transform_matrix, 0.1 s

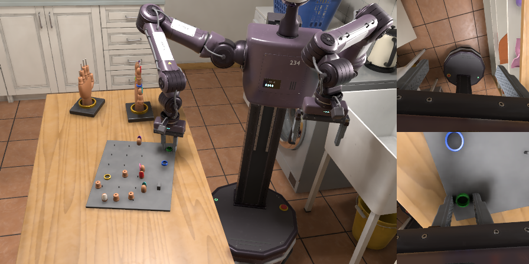R 301 -395 902, -1 0 -100, -7 -100 0, 32. L 538 61 1184, 0 0 -100, 0 -100 0, 110. Base. Camera 1448 -215 1829, -81 -5 -59, -11 99 6
right matrix: 0.997 -0.072 -0.005 0.301 -0.072 -0.997 -0.002 -0.395 -0.005 0.002 -1.000 0.902; gripper: 0.032
left matrix: 1.000 -0.001 -0.002 0.538 -0.001 -1.000 0.002 0.061 -0.002 -0.002 -1.000 1.184; gripper: 0.110
base: 0.000 0.000 0.000

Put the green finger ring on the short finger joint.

right matrix: 0.997 -0.072 -0.004 0.301 -0.072 -0.997 -0.002 -0.394 -0.004 0.002 -1.000 0.902; gripper: 0.001
left matrix: 1.000 0.000 -0.001 0.538 0.000 -1.000 0.001 0.061 -0.001 -0.001 -1.000 1.184
